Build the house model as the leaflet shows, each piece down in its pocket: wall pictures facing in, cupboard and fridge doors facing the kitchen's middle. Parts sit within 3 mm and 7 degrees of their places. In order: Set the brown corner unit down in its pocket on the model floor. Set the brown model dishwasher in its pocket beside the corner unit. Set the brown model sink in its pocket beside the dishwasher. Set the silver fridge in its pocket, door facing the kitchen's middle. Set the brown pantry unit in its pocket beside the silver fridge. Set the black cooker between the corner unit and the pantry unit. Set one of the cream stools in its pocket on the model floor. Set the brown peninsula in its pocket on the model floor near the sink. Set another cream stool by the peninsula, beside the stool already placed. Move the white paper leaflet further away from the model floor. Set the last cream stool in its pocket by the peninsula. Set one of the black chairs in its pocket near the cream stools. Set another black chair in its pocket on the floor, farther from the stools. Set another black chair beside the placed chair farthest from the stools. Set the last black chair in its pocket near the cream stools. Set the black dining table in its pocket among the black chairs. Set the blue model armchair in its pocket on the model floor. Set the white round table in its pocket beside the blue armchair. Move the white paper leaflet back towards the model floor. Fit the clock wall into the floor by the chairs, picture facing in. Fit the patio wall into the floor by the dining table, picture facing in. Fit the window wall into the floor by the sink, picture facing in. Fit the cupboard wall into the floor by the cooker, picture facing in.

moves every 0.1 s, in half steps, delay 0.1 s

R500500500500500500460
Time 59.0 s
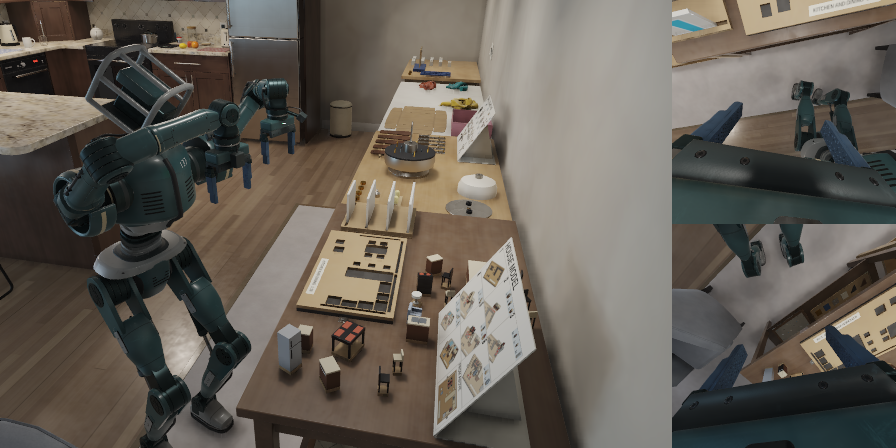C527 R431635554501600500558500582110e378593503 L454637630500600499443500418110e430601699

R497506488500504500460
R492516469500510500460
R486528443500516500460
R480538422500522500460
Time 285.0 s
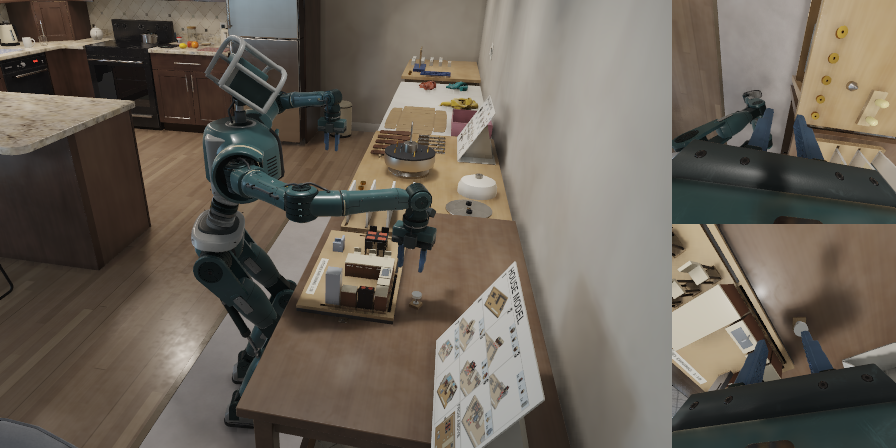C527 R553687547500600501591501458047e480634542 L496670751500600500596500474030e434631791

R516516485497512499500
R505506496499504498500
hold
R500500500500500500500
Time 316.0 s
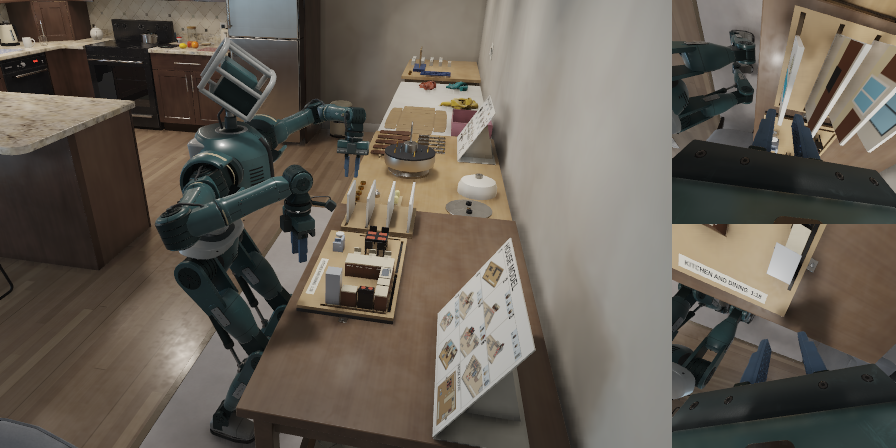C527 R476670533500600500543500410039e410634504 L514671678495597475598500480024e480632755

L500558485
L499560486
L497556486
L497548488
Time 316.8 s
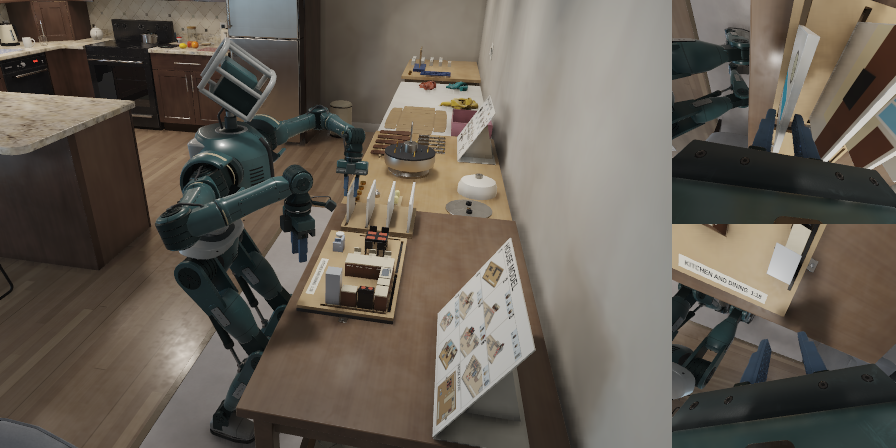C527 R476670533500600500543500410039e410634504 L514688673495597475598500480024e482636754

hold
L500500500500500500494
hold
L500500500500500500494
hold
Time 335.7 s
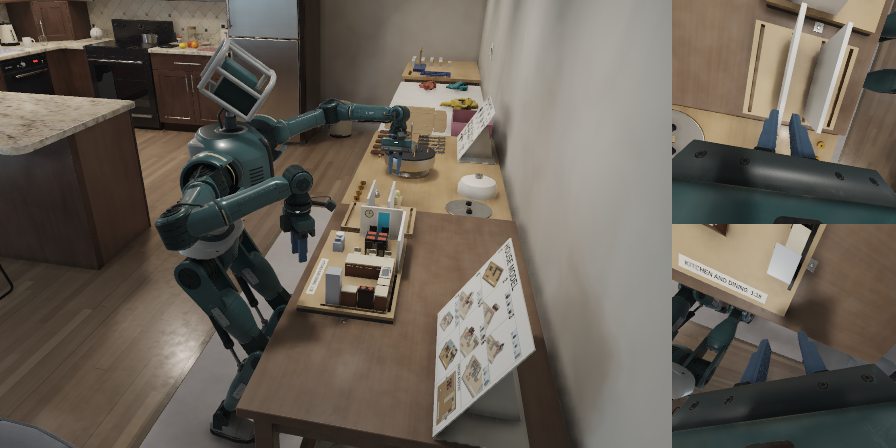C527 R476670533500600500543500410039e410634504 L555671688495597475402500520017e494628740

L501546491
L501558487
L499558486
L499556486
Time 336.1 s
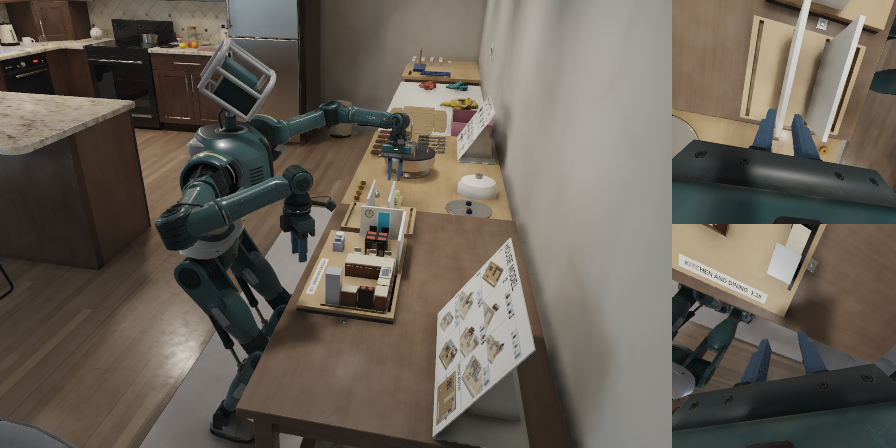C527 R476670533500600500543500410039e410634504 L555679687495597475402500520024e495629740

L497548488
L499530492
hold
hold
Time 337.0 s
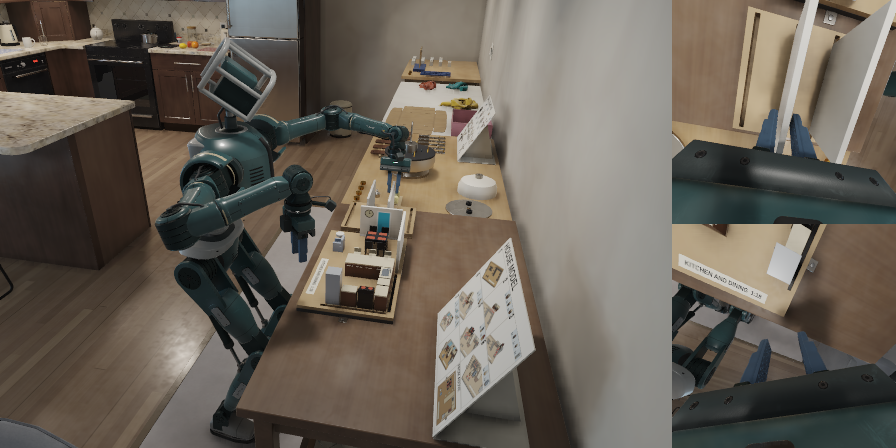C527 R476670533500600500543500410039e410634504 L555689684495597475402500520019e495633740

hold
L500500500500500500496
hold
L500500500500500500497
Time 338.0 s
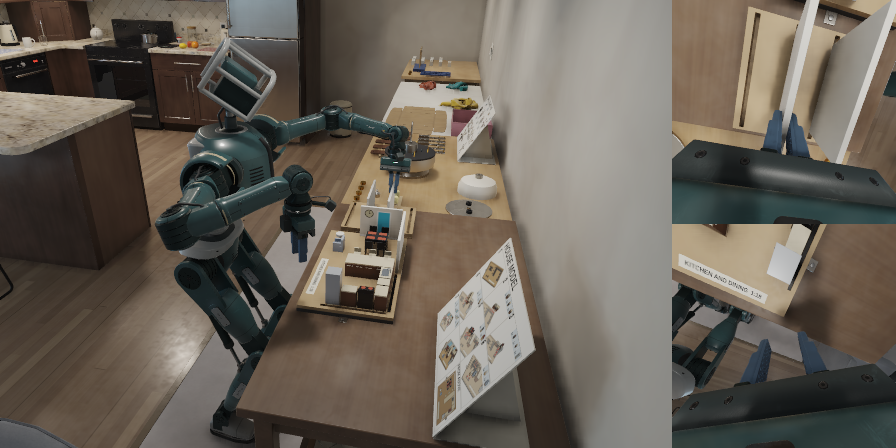C527 R476670533500600500543500410039e410634504 L555689684495597475402500520008e495633740

L500428500
L500410500
L499400498
L497396499
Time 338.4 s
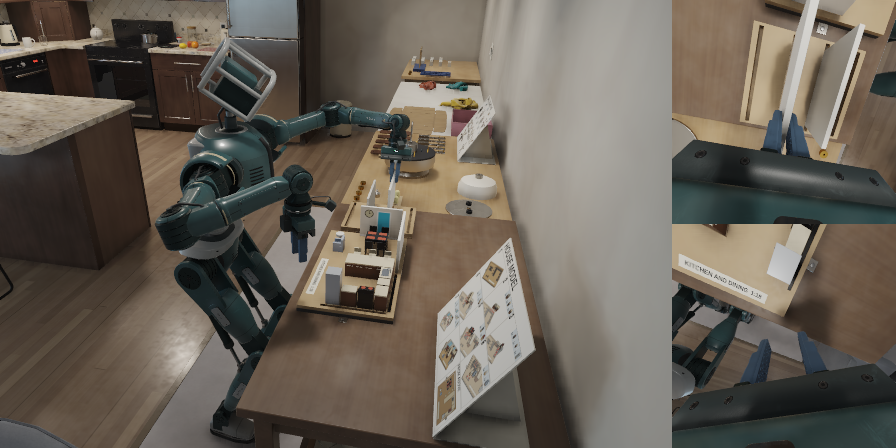C527 R476670533500600500543500410039e410634504 L555675684495597475402500520008e495628739

L498396501
L500402500e501456480
L500420500
L499440498
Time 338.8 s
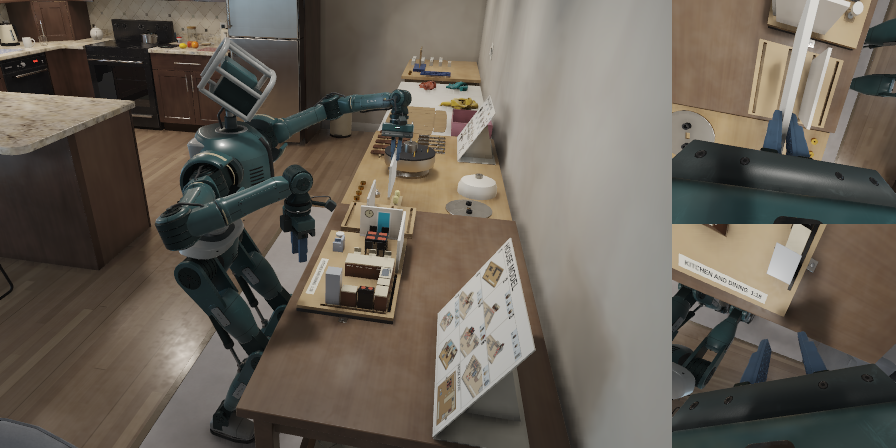C527 R476670533500600500543500410039e410634504 L555654684495597475402500520008e495620736

L500468500
hold
hold
L500500500
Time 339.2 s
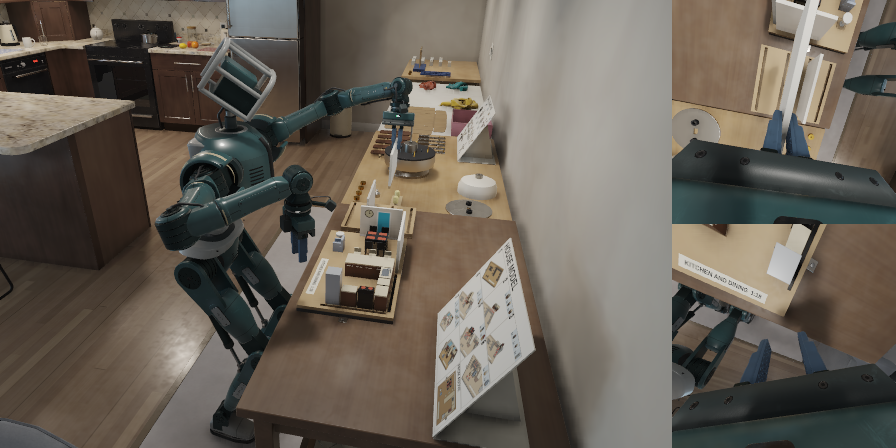C527 R476670533500600500543500410039e410634504 L555646684495597475402500521008e496616733

hold
B500498500
B500495500
B500491500
B500487500
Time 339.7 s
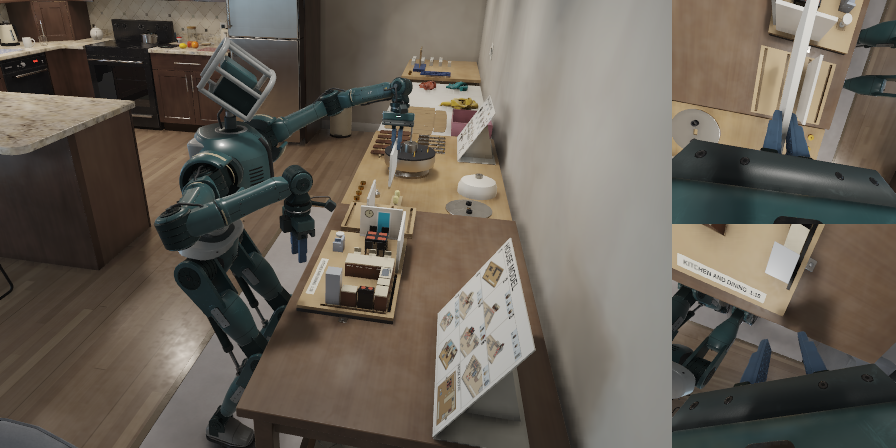C527 R476670533500600500543500410039e410634503 L554646684495597475402500520008e496616733

B500483500
B500479500
B500476500
B500474500
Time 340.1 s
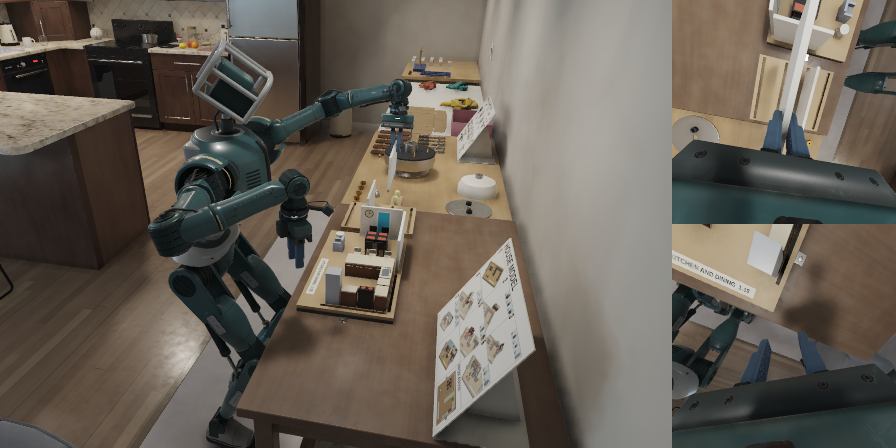C527 R474670525500600500543500410039e409634496 L553646676495597475402500520008e494616726

B501471500
B501469500
B500466500
B500464500
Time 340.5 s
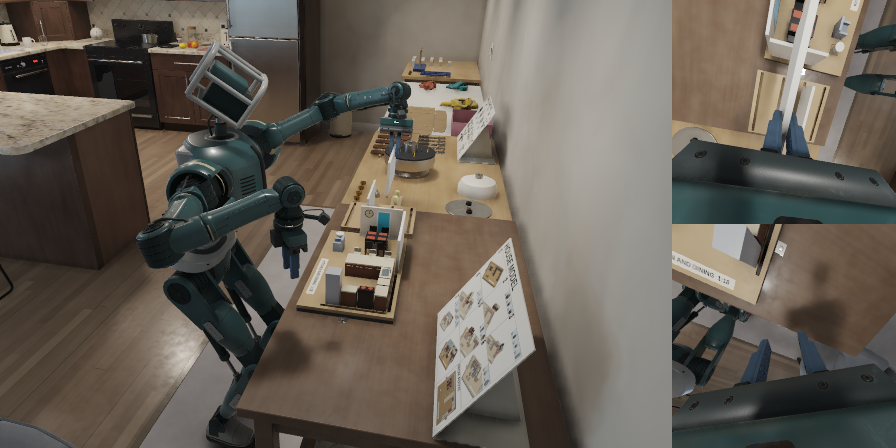C527 R472670514500600500543500410039e406634484 L551646665495597475402500520008e492616714

B500463500
B500462500
B500461500
B501460500
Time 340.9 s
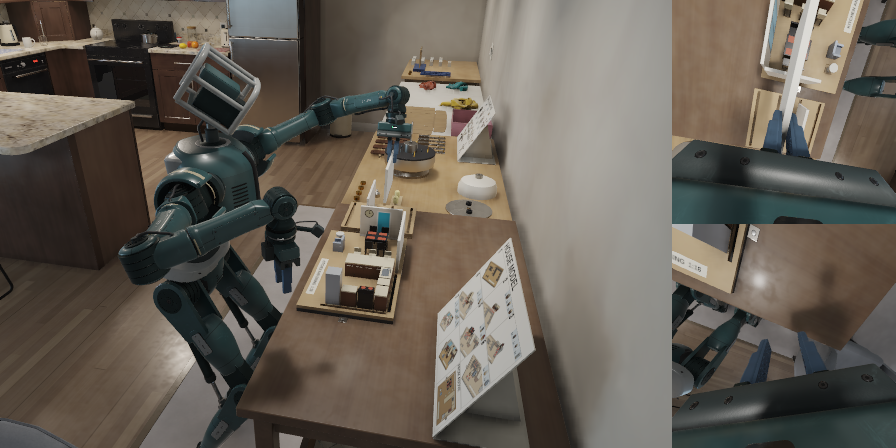C527 R469670497500600500543500410039e403634469 L547646648495597475402500520008e489616699

B501460500
B500461501
B500461501
B500462500
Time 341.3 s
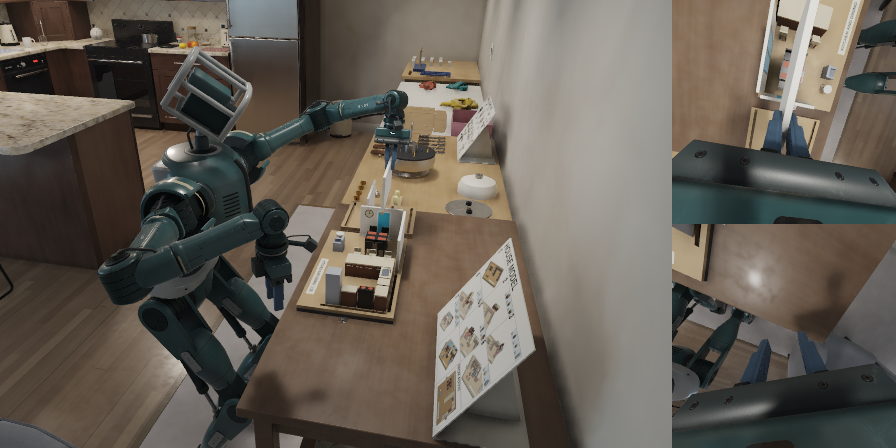C527 R466670480500600500543500410039e400634453 L544646631495597475402500520008e485616682

B500463500
B500465500
B501468500
B501470500
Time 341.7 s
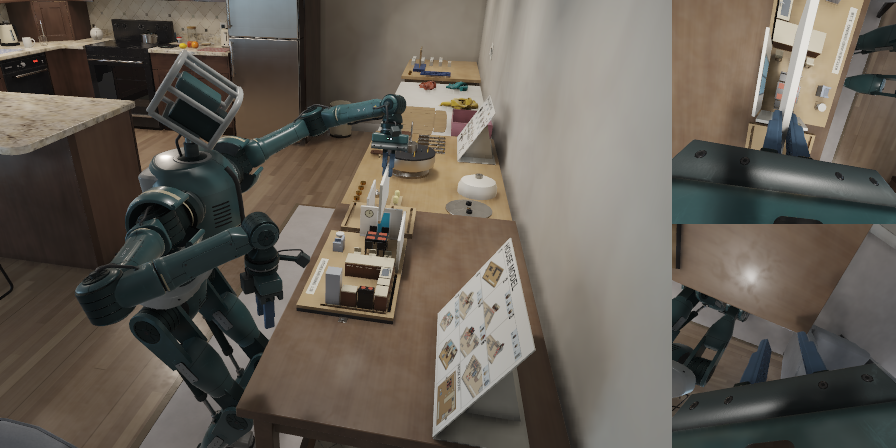C527 R462670465500600500543500410039e397634437 L540646616495597475402500520008e482616667

B500473500
B500476500
B500479500
B500482500
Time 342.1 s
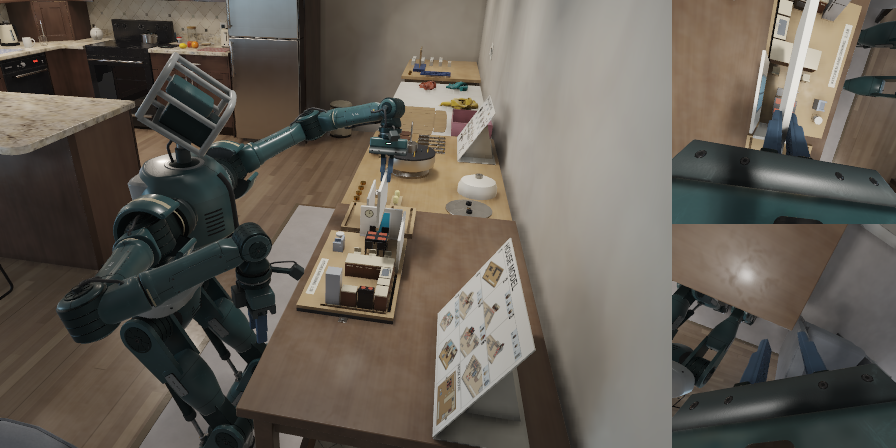C527 R460670454500600500543500410039e394634426 L538646605495597475402500520008e480616656

B500485500
B500489500
B500493500
hold
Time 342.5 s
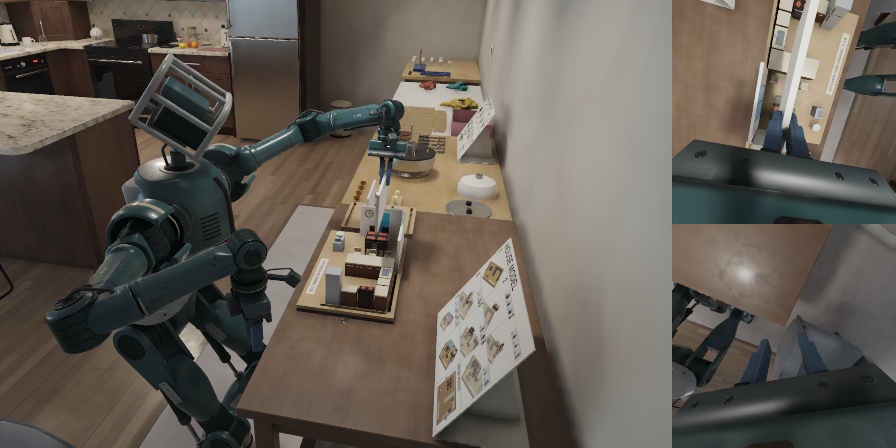C527 R459670448500600500543500410039e393634419 L537646599495597475402500520008e478616649

hold
hold
L504484483
L509468462
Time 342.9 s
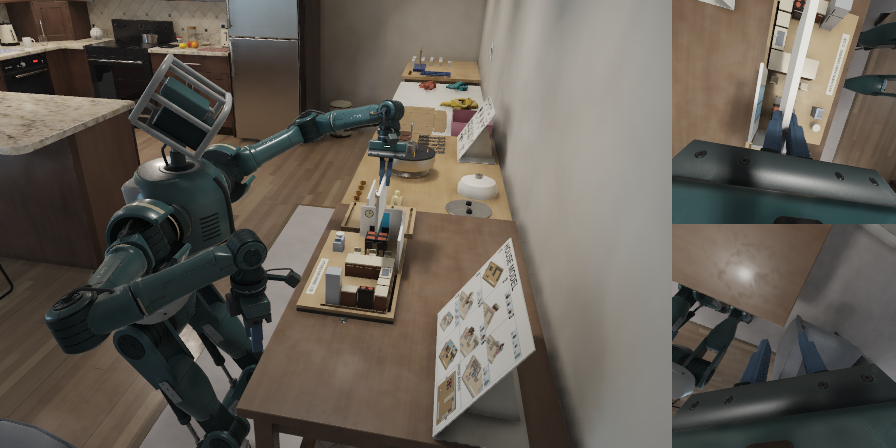C527 R459670448500600500543500410039e393634419 L537646599495597475402500520008e478616648

L519470428
L526484402502500499500
L532496384
L531504382
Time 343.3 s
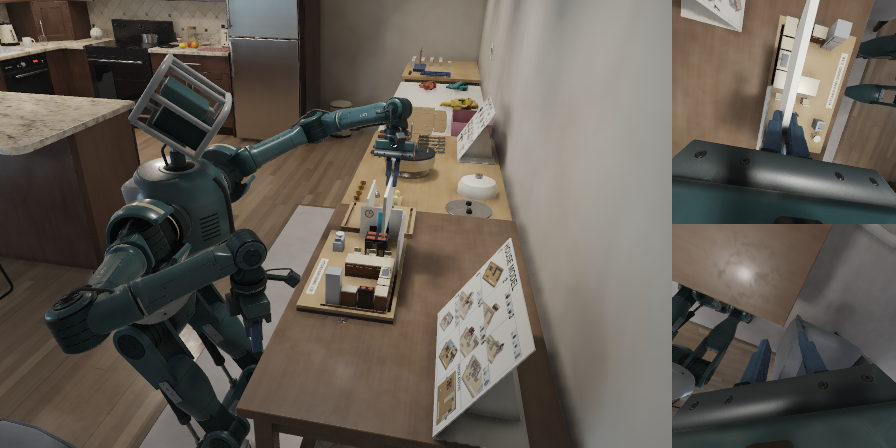C527 R459670448500600500543500410039e393634419 L541641583495597476402500520008e483613636

L527522395
L522540414
L517556444
L510566470502500499500
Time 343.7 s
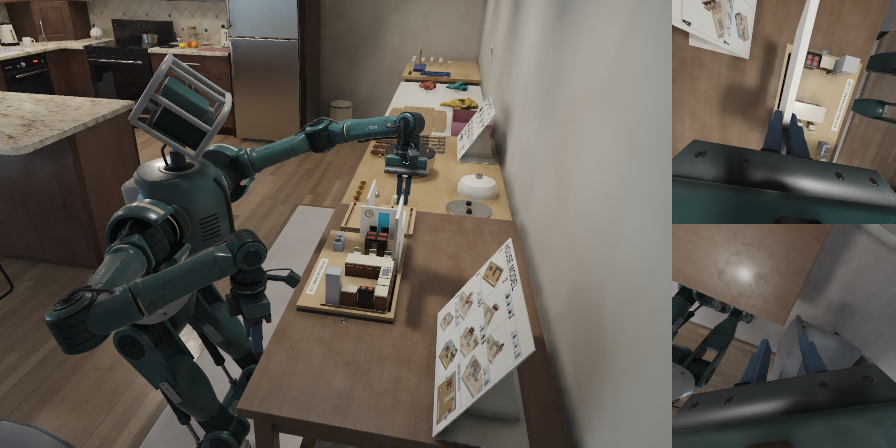C527 R459670448500600500543500410039e393634419 L547647562495597476402500520008e489613616

L505568491
L501566497
L501564502
L499564503
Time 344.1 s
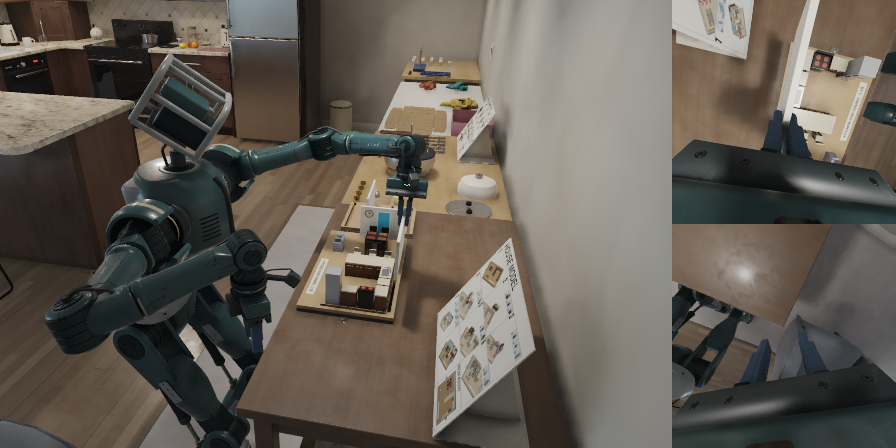C527 R459670448500600500543500410039e393634419 L548661560495597477402500520008e491620616

L501564502
L500562500
L500558500
L500550500
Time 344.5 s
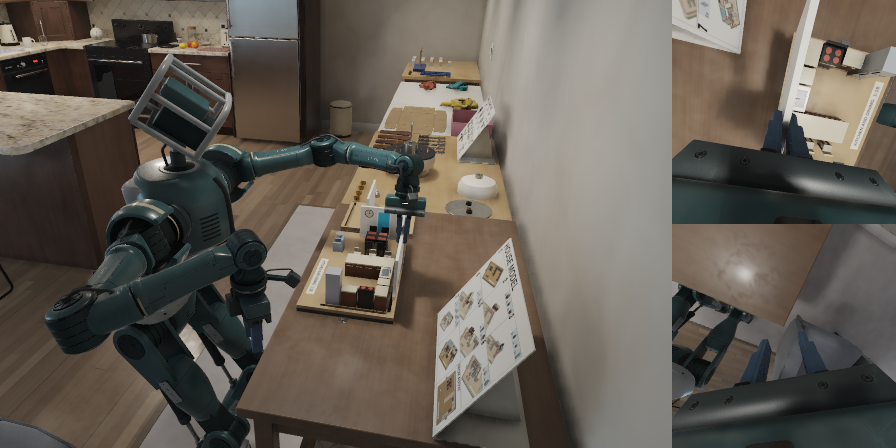C527 R459670448500600500543500410039e393634419 L548675560495597477402500520008e492626619

L500530500
hold
hold
hold
hold
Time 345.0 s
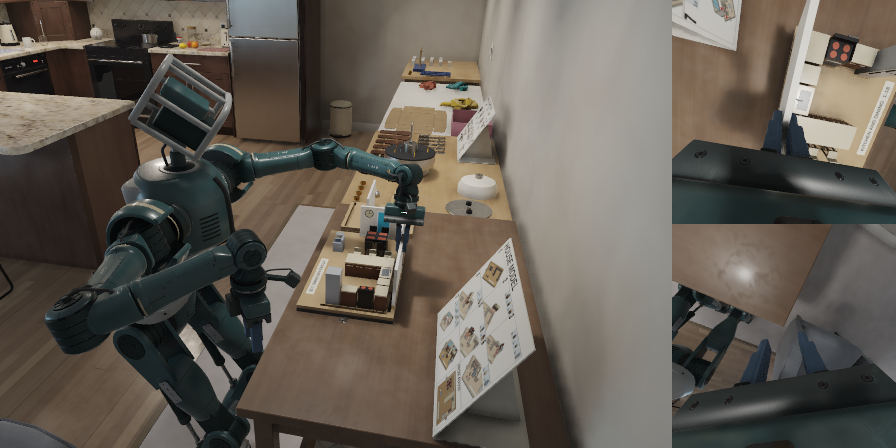C527 R459670448500600500543500410039e393634419 L548680560495597477402500520008e492629620

L493506505496500500500
L488512509492500501500
L487516511492500501500
L490514508492498501500
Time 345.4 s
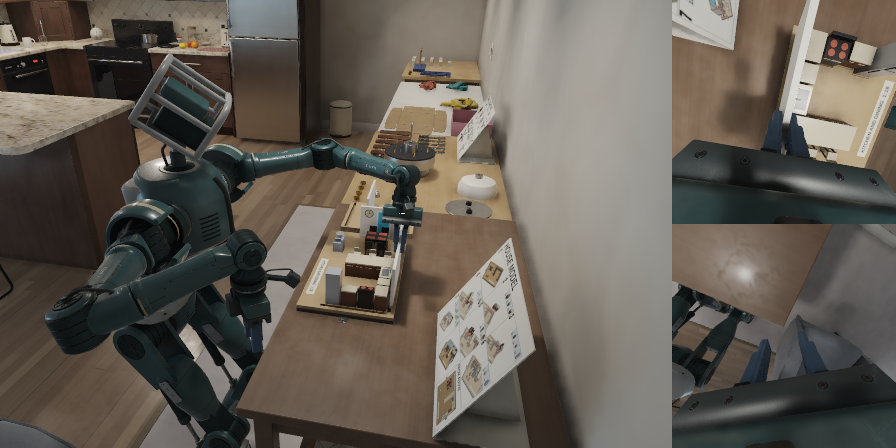C527 R459670448500600500543500410039e393634419 L546682561495596474402500520008e492630623

L493514505
L497514503
L501514502
L501514502
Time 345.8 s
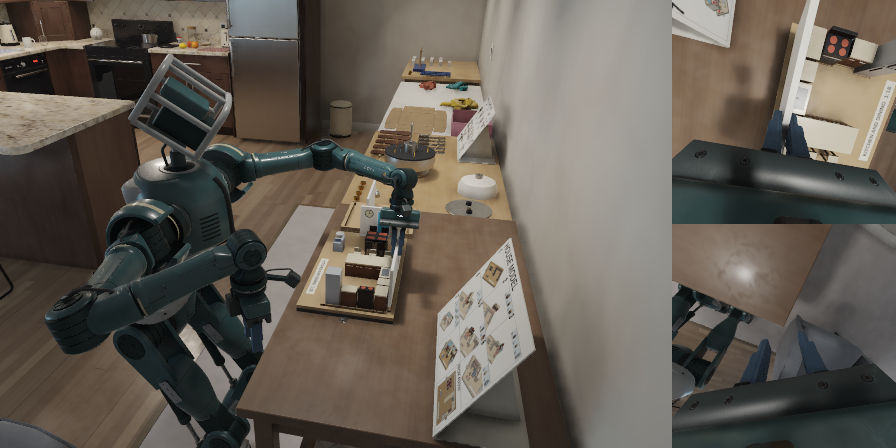C527 R459670448500600500543500410039e393634419 L545685562495596471402500519008e491632627

L501510504
L500506506
L500504504502500499500
L499508498504500499500
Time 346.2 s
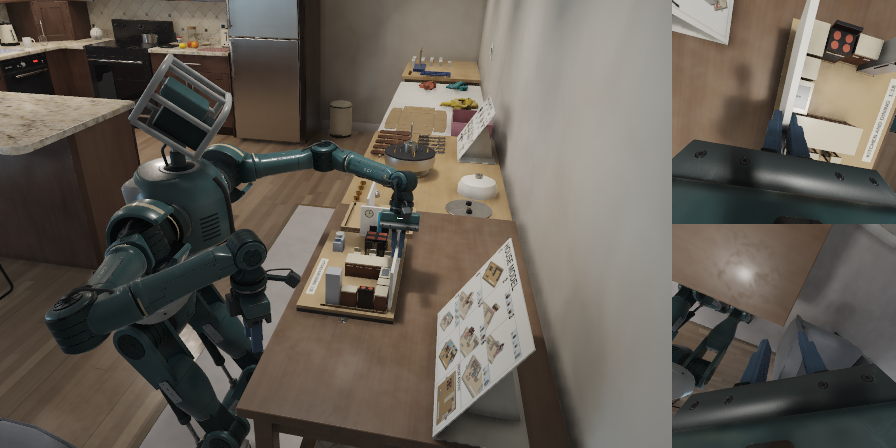C527 R459670448500600500543500410039e393634419 L545687563495596471402500519008e491633627

L500510496504500500500
L500512496504500500500
hold
hold
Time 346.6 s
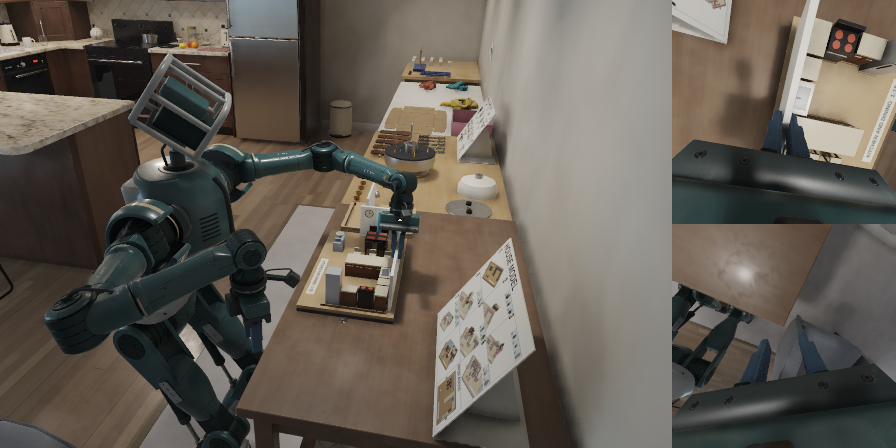C527 R459670448500600500543500410039e393634419 L545687562495596474402500519008e491633626

L500510500
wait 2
L500502500
L500494500
L500486500
L498478501
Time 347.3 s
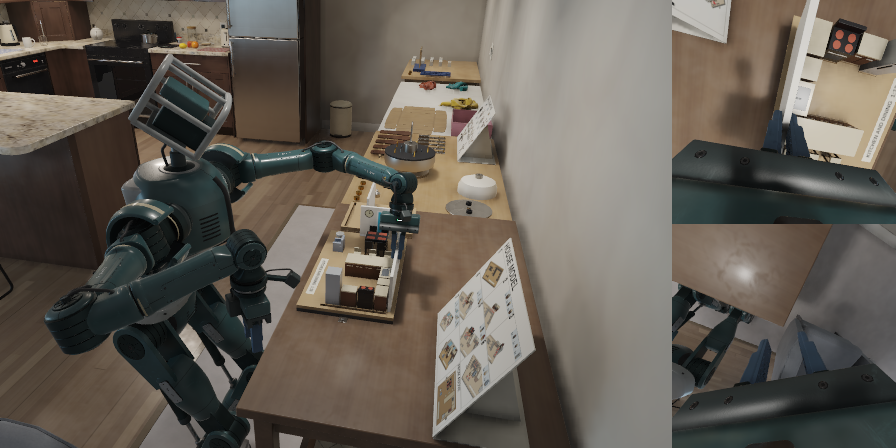C527 R459670448500600500543500410039e393634419 L545687562495597474402500519008e491633626

L500478500
L500480500
hold
hold
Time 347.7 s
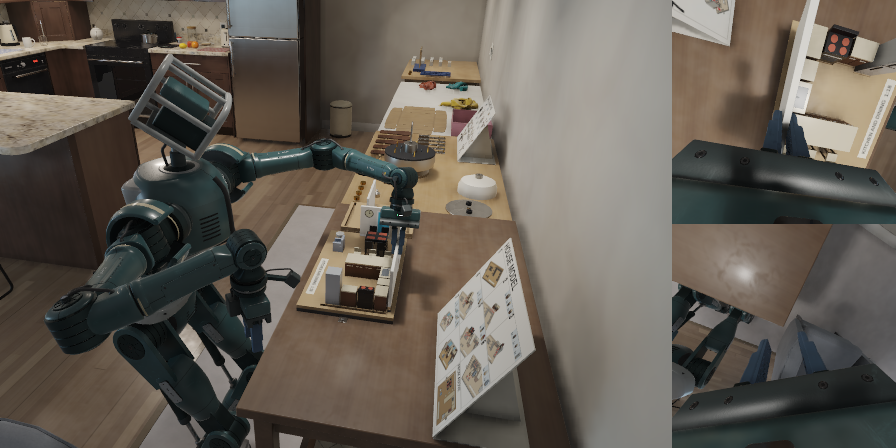C527 R459670448500600500543500410039e393634419 L545683562495596474402500519008e491631626

hold
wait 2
L497502499496502501500
L497504499492502501500
L500508500
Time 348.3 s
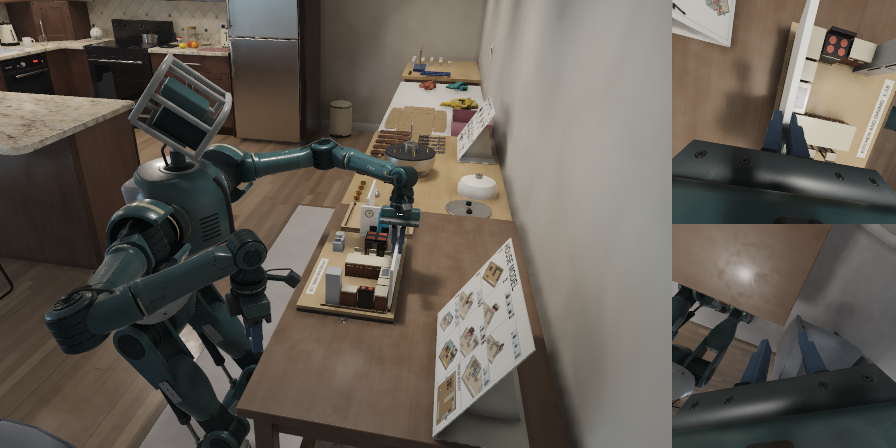C527 R459670448500600500543500410039e393634419 L545683562495596473402500520008e491631626

L500510500496500501500
L500512500
L500512500
L500512504
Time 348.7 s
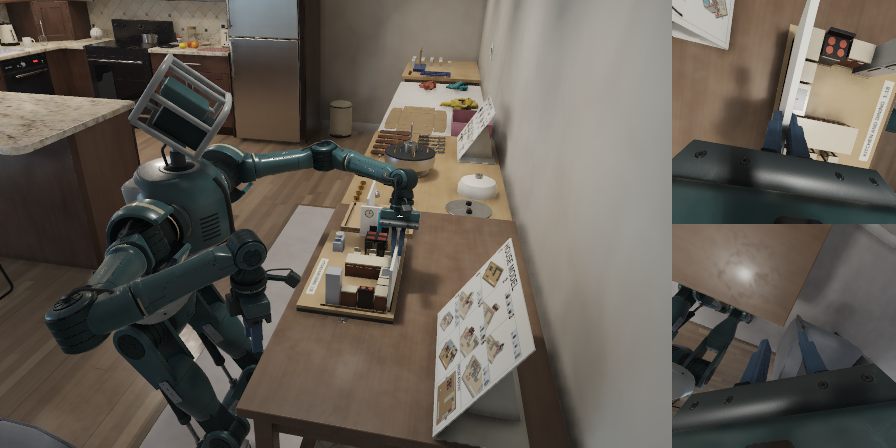C527 R459670448500600500543500410039e393634419 L545685562494595470402500520008e491633627

L499506509
L500506504503500501500
L497508499504500500500
L498508494
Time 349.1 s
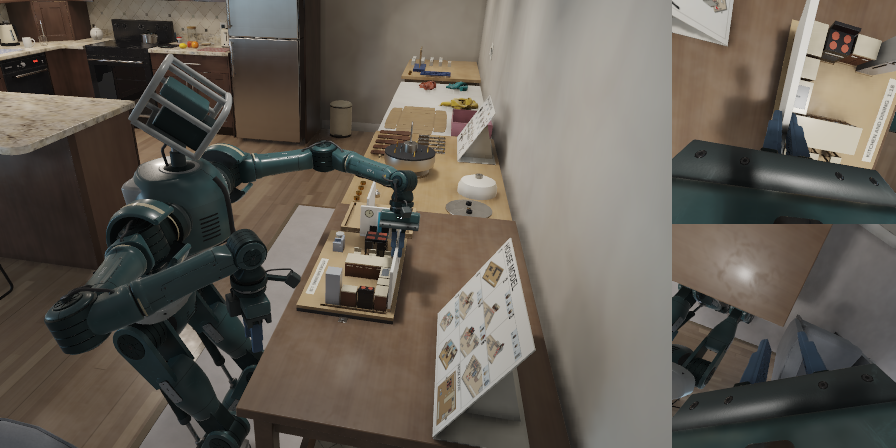C527 R459670448500600500543500410039e393634419 L545687563494595470402500520008e491633628

L498510494503500501500
hold
hold
hold
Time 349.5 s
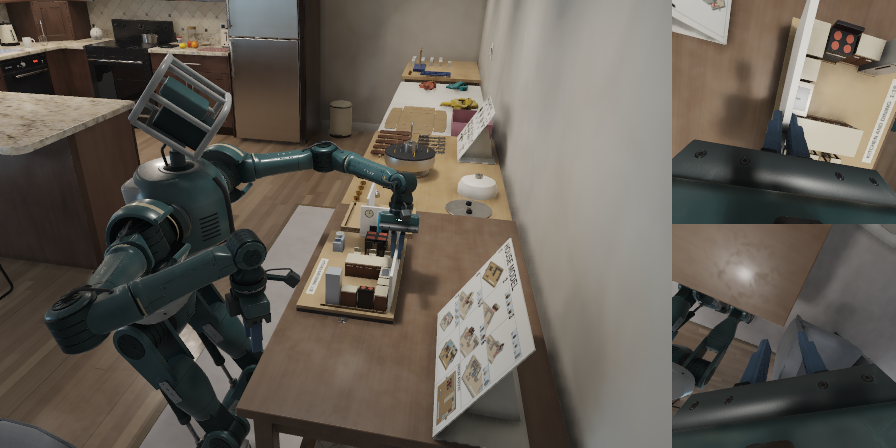C527 R459670448500600500543500410039e393634419 L545687562495596473402500520008e491633626

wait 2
L497496499
L498486501500500500500
L498474501e498482501
L500472500e500482496
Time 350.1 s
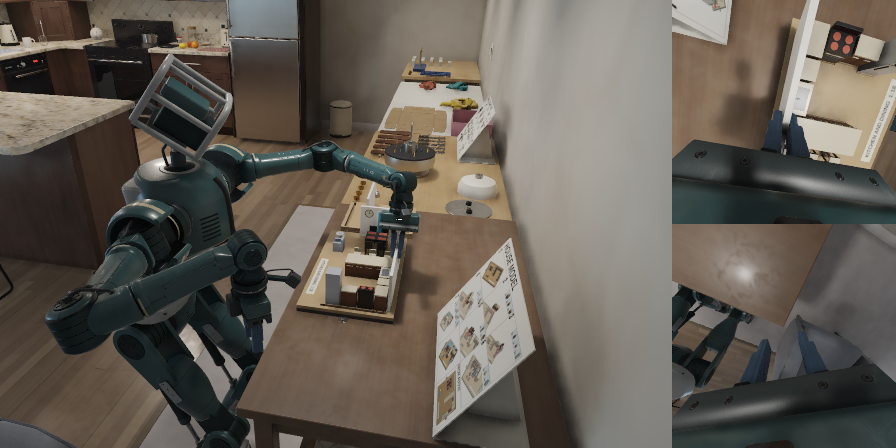C527 R459670448500600500543500410039e393634419 L545686562495596473402501519008e491633626

L500482500e499490498
Le500498500
L500498500
hold
hold
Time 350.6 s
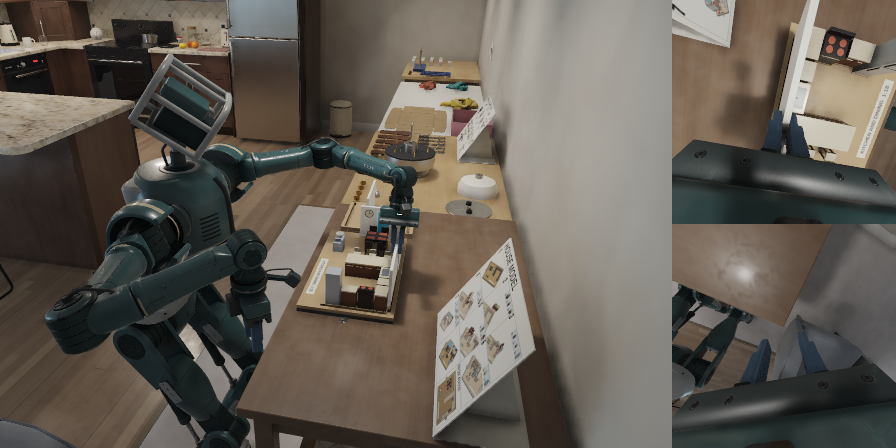C527 R459670448500600500543500410039e393634419 L545683562495596473402500520008e491630626

L500502500496500501500
L500504500493500503500
L501508502
L500510500
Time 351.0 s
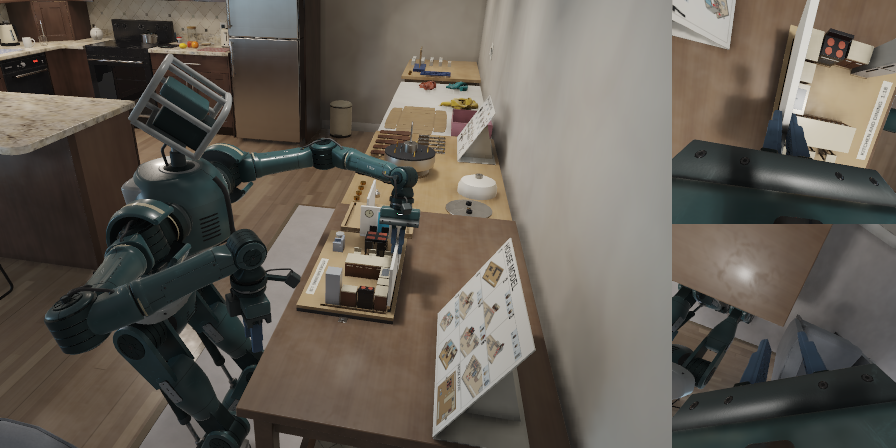C527 R459670448500600500543500410039e393634419 L545683562494595470402500520008e491631627

L500512500498500501500
L500512500
L500510504
L498506507
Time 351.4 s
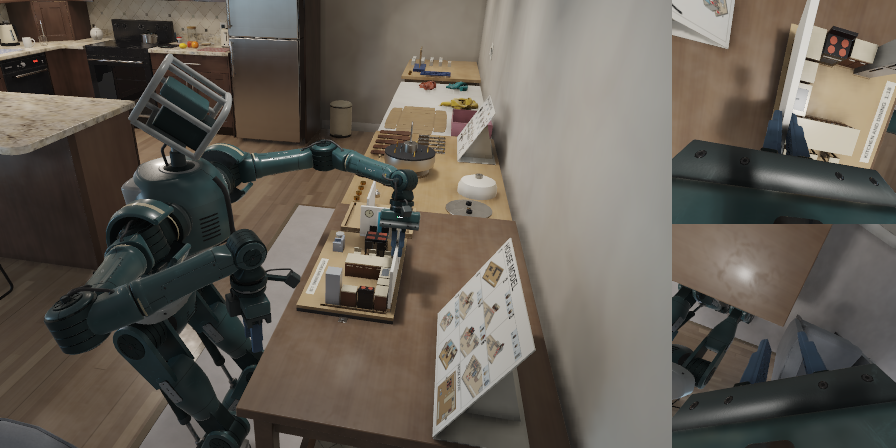C527 R459670448500600500543500410039e393634419 L545686562494595469402500519008e491632627

L500504504502500499500
L497508499504500500500
L498510494504500500500
L498510494504500500500
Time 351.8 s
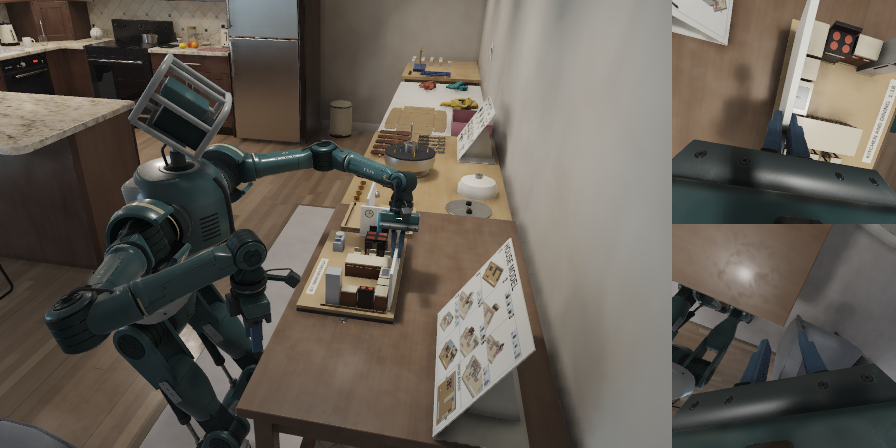C527 R459670448500600500543500410039e393634419 L545687562495596471402500519008e491633628

hold
hold
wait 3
L500496500
L500484500
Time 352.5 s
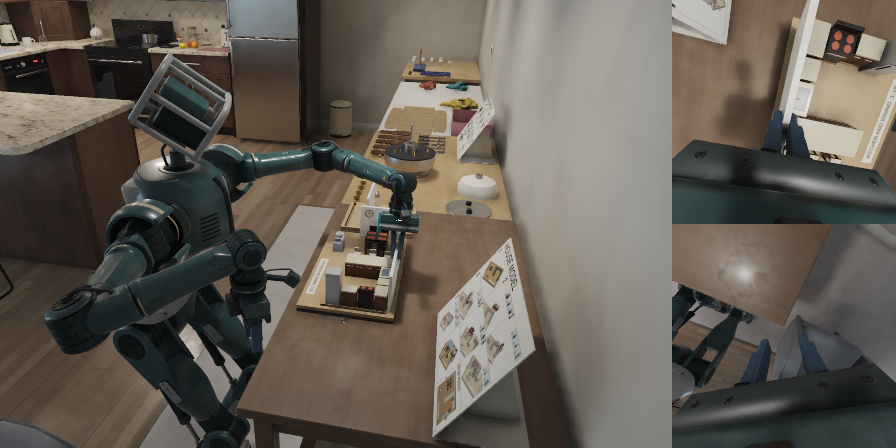C527 R459670448500600500543500410039e393634419 L545687562495596473402501519008e491632626

L499474498500500500500
L499470498
L500482500
hold
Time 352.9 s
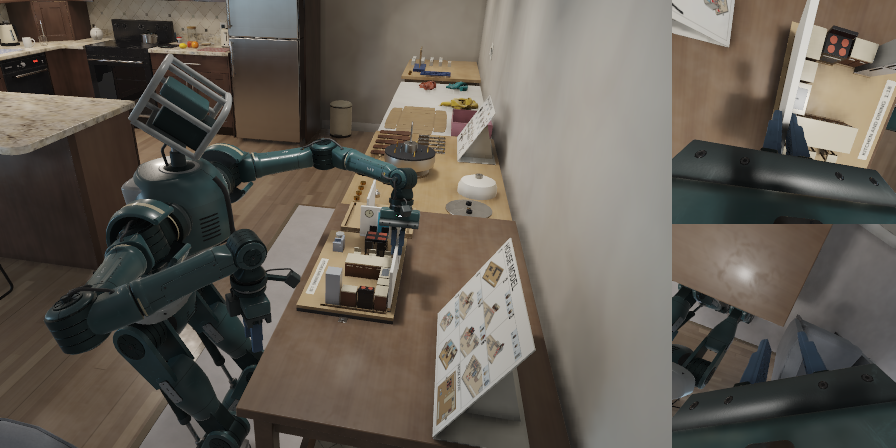C527 R459670448500600500543500410039e393634419 L545683562495596473402501519008e491631626

hold
hold
hold
L500502500496500500500
L502504499493500503500
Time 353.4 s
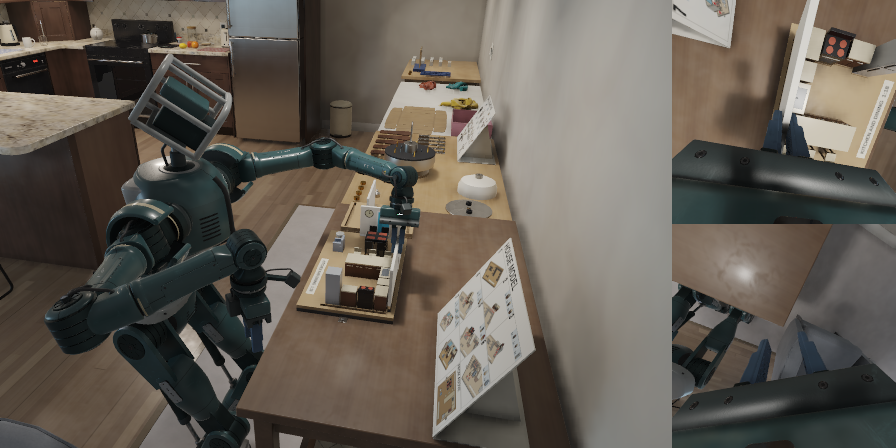C527 R459670448500600500543500410039e393634419 L545683562495596473402500519008e491630626

L503508501493500503500
L500512500
L498512501
L501512502
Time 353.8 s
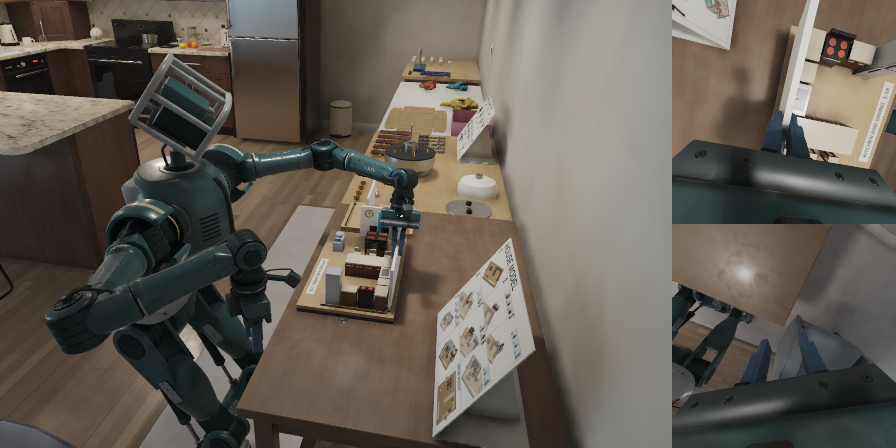C527 R459670448500600500543500410039e393634419 L545685562494595469402500520008e491632627

L501508504
L502506506
L500504504
L500508500502500499500
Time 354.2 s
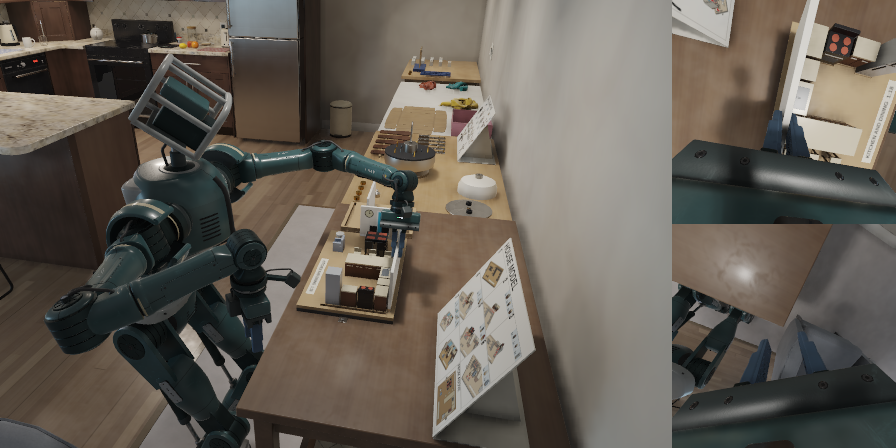C527 R459670448500600500543500410039e393634419 L545686563494595469402500519008e491633628

L500510494504500500500
L500510494504500500500
hold
L499508498
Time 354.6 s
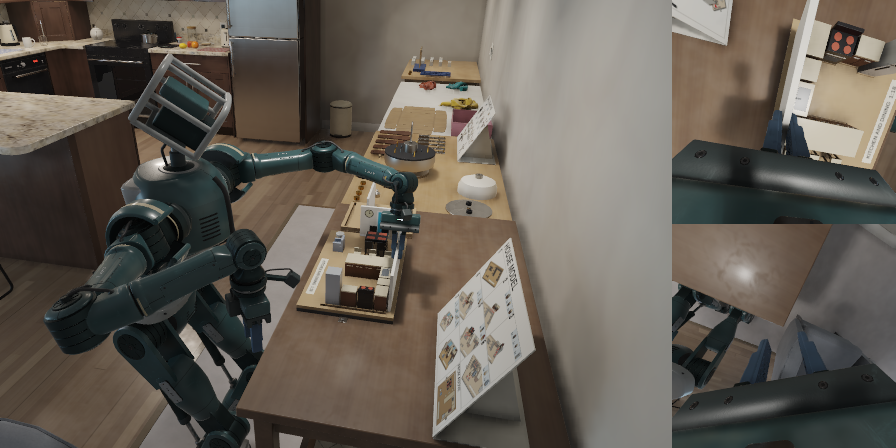C527 R459670448500600500543500410039e393634419 L545687562494596472402500519008e491633626

hold
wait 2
L499496498
L500484500
L500474500499500498500
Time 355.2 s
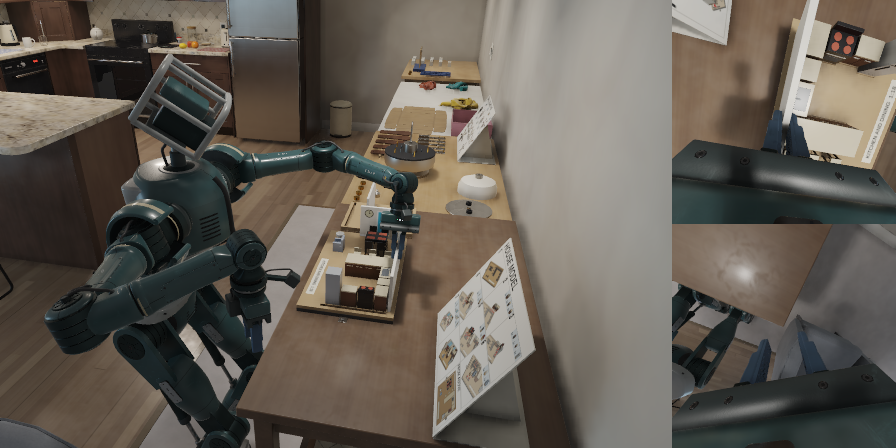C527 R459670448500600500543500410039e393634419 L545687562494596472402500519008e491633626

L500472500
L500482500
hold
hold
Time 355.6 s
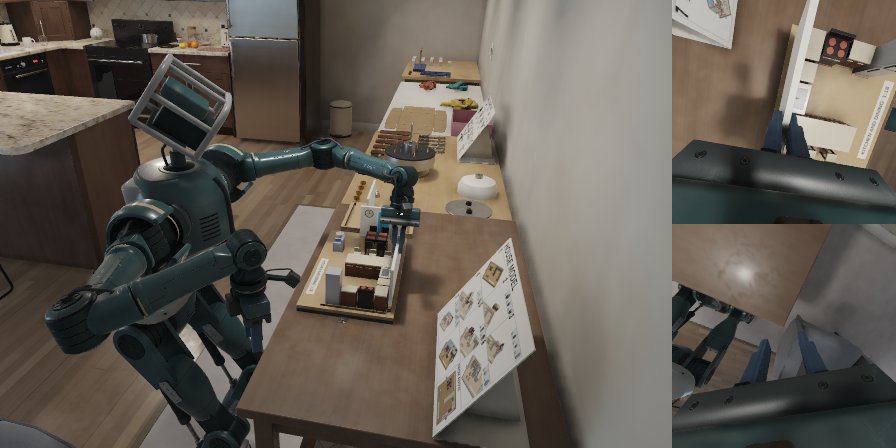C527 R459670448500600500543500410039e393634419 L545683562495596472402501519008e491631626

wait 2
L497502499494502502500
L497504499492502501500
L498508501494500500500
L500510500
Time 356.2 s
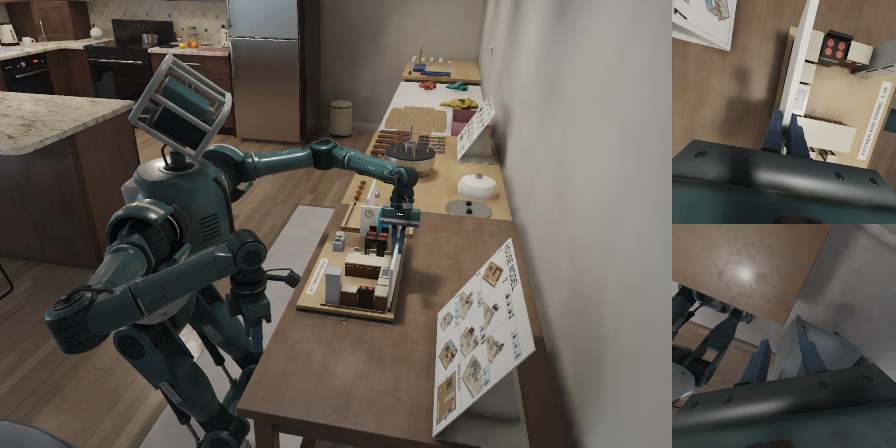C527 R459670448500600500543500410039e393634419 L545683562494595469402500520008e491632627

L500512500498500501500
L500512500
L500508504
L500506506
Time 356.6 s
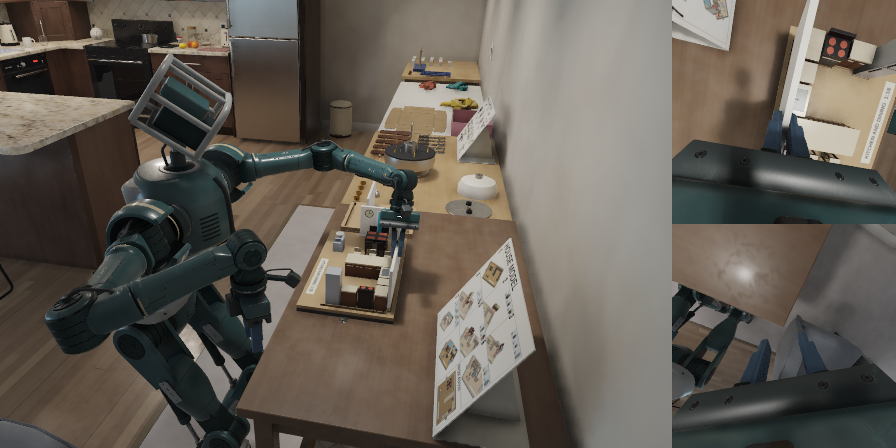C527 R459670448500600500543500410039e393634419 L545686562494595468402501520008e491633628

L500506504502500499500
L499508498504500500500
L498508494
L499508492
